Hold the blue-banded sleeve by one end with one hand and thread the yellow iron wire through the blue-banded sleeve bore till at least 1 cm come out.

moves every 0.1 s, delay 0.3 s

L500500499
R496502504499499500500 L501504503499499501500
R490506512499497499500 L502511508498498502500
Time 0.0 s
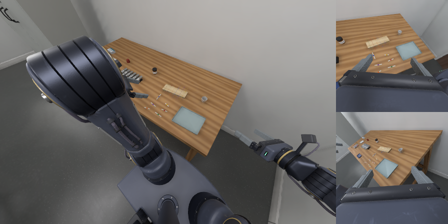C556 R591613297469545584594529520110e585534196 L473606353570560539550498413110e475529280

R483510521498496498500 L503518513497497503500
R479512528496495497500 L504523517496496504500
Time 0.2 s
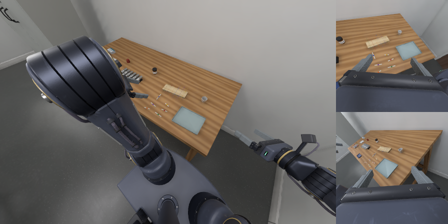C556 R591613297469545584594529520110e585534196 L473607353570560539550498413110e475529280

R477512531496495497500 L504525518496495505500
R476511531497496497487 L504524518496494505488
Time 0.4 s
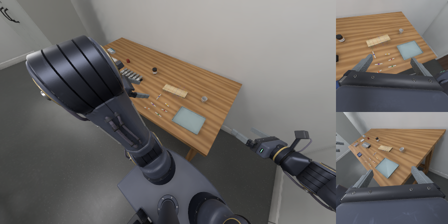C556 R589615300467546583593528522110e587534198 L474609355568562539551498414110e474529282

R476511531497498497500 L504522517496494505500
R477509531497499497488 L503521517496495505490
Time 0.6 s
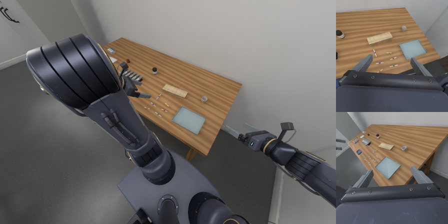C556 R583618307464550579593527525110e591535204 L475615360565566539554496416110e472530284

R477508531497500497500 L502520516495495505500
R477508531497501496489 L503520515495495505490
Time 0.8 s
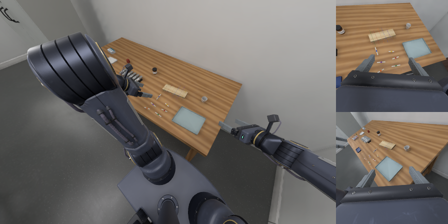C556 R578621314464552577593525527097e594536210 L476621364560569539558495419098e470530287

R478508531497502496500 L503519514496495505500
R478508531497503497489 L503519514496494506490
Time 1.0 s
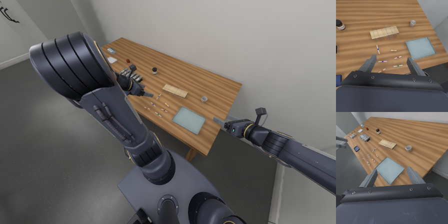C556 R573623321464555575593524527085e596537218 L477625368556573539561495421088e467531290

R478508532497504497500 L503519514496494506500
R479508531497505496489 L503518513496495505490
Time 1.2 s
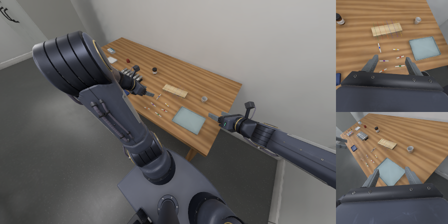C556 R568625328467558574594522525074e597538225 L477630371552576538564494423078e465532293

R479509532497506496500 L502518513496495505500
R479510532497507496489e494515537 L502519512495495505490
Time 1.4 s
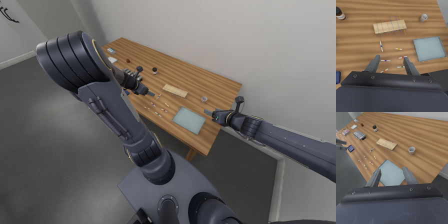C556 R563627335470561573595520522063e596540233 L478634375547580538568495427068e463533296

R480511532497508496500e493517537 L502518511495495505500
R481511532498509497489 L502518510496495505490
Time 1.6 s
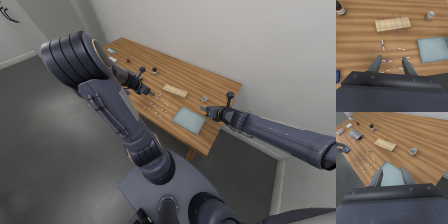C556 R560629341473563573596518520052e594542240 L479638377544582537570495429058e461535300

R479513532498510497500 L502518509496495505500
R479516532497512496489 L502518509496494505491
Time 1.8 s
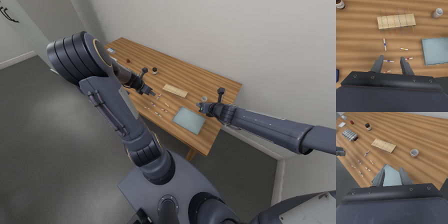C556 R554632350480566572598515513041e593545248 L479643381539586535573494432048e460537304

R481518531497513496500 L501518509496494505500
R481520530497513497497 L501517508496495505500
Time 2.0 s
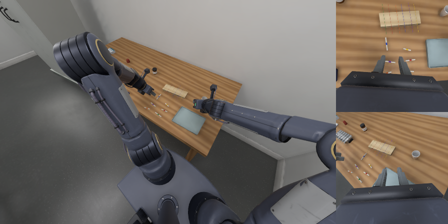C556 R549635357487568572599513506030e590549256 L480647383534588533576495435038e459539308

R481523530497514497500 L502516507496495505500
R481526531498516497500 L502516507496495505500
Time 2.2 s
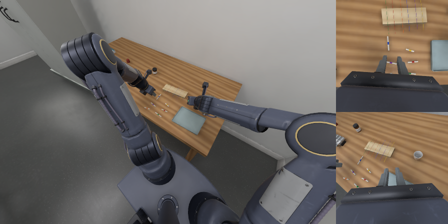C556 R545639364496570571599510496019e583553265 L480652385529590532579496439029e459540312

R481529531498517497500 L501516506495495505500
R481532531497518497500 L500516506495495505497
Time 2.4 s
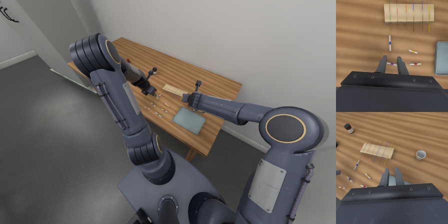C556 R542643369502572570599509488016e576558273 L480655387526592530581496441029e460542317

R483531526497516497500 L501513505496496505500
R487524519498512498500 L501509503497497504500e507507512
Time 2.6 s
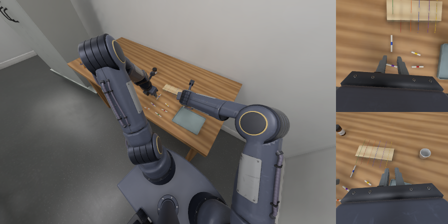C557 R536650378514573566596505474016e568566280 L481659389520594527583498445029e462544321

R493514511499508499500 L500504500499498502500
L499501499
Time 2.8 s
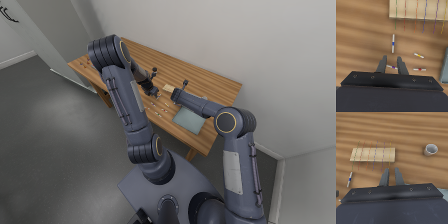C557 R532658384524575561592502461016e558577287 L481663390516596524585499448029e465546325

R500499500
L501499499
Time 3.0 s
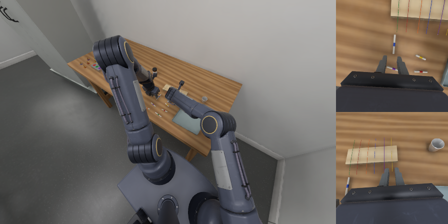C557 R530662387529576558589500455016e550588290 L481665391514596523586500450029e467547327

R500500499
hold
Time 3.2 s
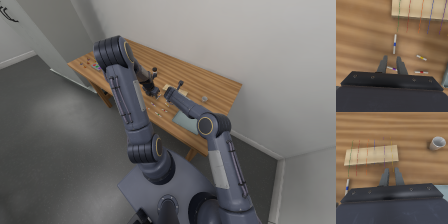C557 R529663389531576557588500452016e548591291 L481665391513597523587500450026e467548328

hold
hold
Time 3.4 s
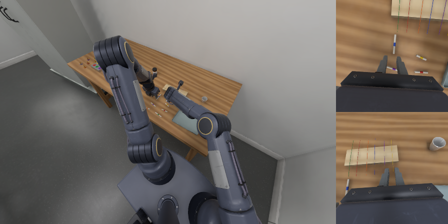C557 R529663389531576557588500452016e548591291 L481665391513597523587500450026e467548328

hold
R500498498
R500497497 L500498498
hold
L500498498
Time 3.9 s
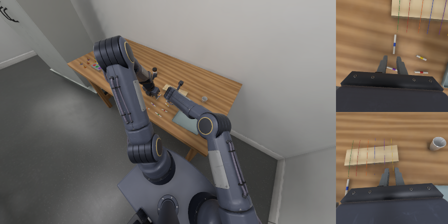C557 R529663389531576557588500452016e548591291 L481665391513596523587500450026e467548328

hold
hold
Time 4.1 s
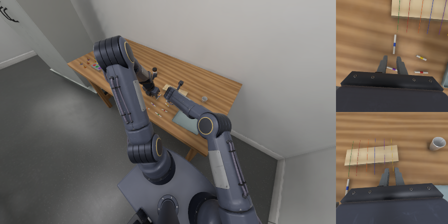C557 R529663389531576557588500452016e548591291 L481665391513596523587500450026e467548328

R504503504 L505503503500499500500
R508508509 L510508507
R510513511 L511512510
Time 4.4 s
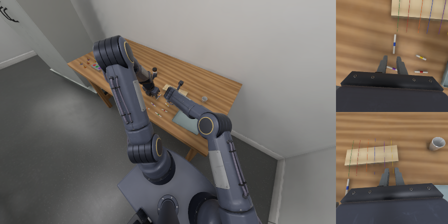C557 R529663388531576557588500452016e548591291 L481665391513596523587500450026e467548327

R508513509 L509513509
R506513506 L506513506
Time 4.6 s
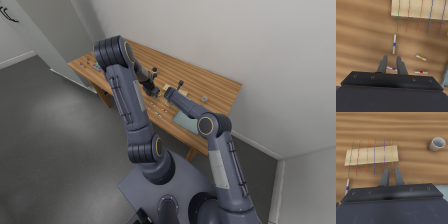C556 R530663390531576558588500452016e548592292 L482665392513596523587500451026e467548329

R504511504501500499500 L504512504500500500500
R502509503 L502509503
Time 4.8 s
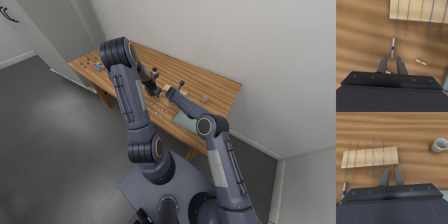C557 R532666392531576557588500452016e548596292 L484668394513597523587500451026e469550331

R501506502 L501506501
L501502500
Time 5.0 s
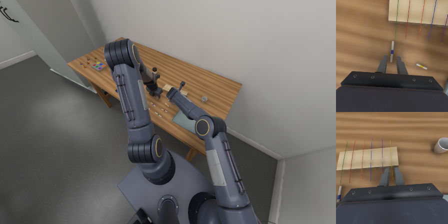C557 R533670394531576557588500452016e548600293 L486671396513597522587500451026e470553334

L501500499
hold
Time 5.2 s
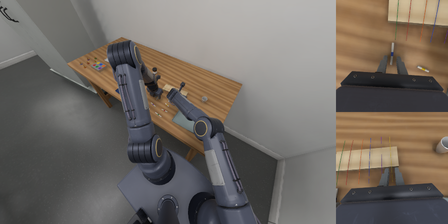C557 R534672395532575558588500452016e547603293 L486674397513597522587500451026e471554336

hold
R500499498500500500484 L500499499500500500474
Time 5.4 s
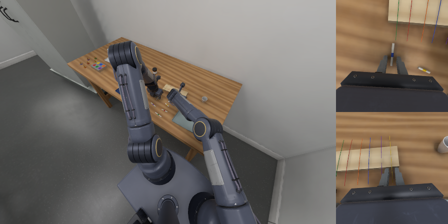C557 R534673395532575558588500452016e546604293 L486675397513597522587500451026e471555337

hold
hold
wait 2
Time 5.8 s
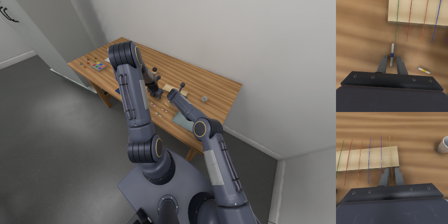C557 R534673395532575558588500452016e546604293 L486675397513597522587500451026e471555337

hold
hold
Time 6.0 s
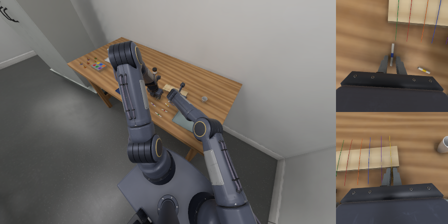C557 R534673395532575558588500452001e547604293 L486675397513597522587500451015e471555337

hold
R501493499 L500492499500500500506
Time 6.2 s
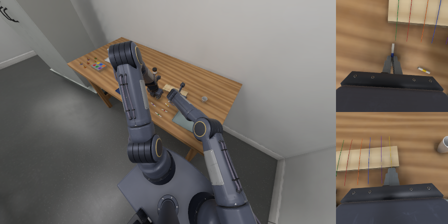C557 R534673395532575558588500452000e546604293 L486675397513597522587500451006e471555337

R500485498 L500485498
R500477498500499500500 L500476498501503501500
R499472497500498500500 L499469499502506502500
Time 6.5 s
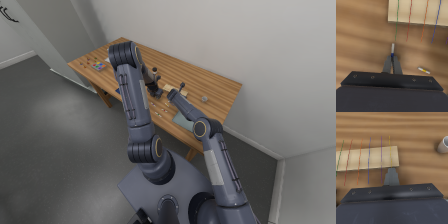C557 R534673395532575558588500452000e546604293 L486675397513597522587500451006e471555337

R498469496500496500500 L498465499502510504500
R497470494500493500500 L498466498503513505500
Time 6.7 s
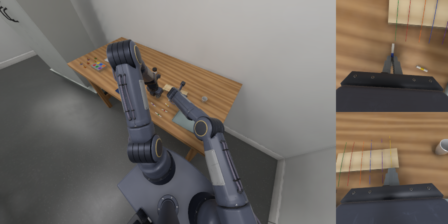C557 R534669395532575558588500452000e547602293 L486671397513597522587500450006e471553335

R496473493501492500500 L498469498504516505500
R495477492501492500500 L497473498505518505500
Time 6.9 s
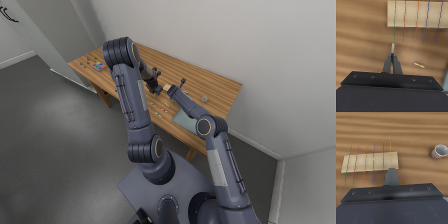C557 R534664395531575558589500454000e548598293 L486665397512596523585502447006e471550331

R494484492500492500500 L496479498505518505500
R494489492500492500500 L496484498505517505500
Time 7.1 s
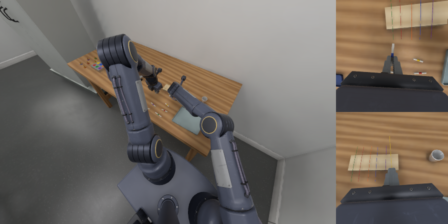C557 R533656394527575560591500459000e551592292 L485656397511596524577507437007e470546327

R493493491501491500500 L497490499506518504500
R493496491501491500500 L497495499507518504500
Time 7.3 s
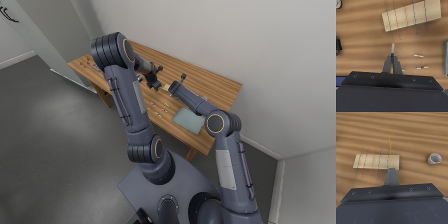C557 R531652392523575562594500465000e554586290 L485651397511596527567513427007e469544323

R493499490500492500500 L497498498507517503500
R492499489500492500500e505490495 L497498497507518503500
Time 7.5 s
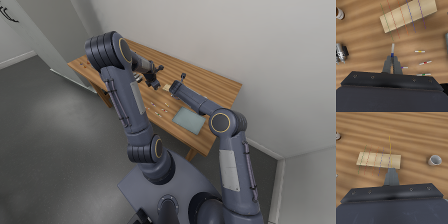C557 R530650391520575564596500471000e556583289 L484648397511595529557518420007e468542320

R492499489500492500500 L497498497507518502500
R491499488500492500500 L497499497507518502500
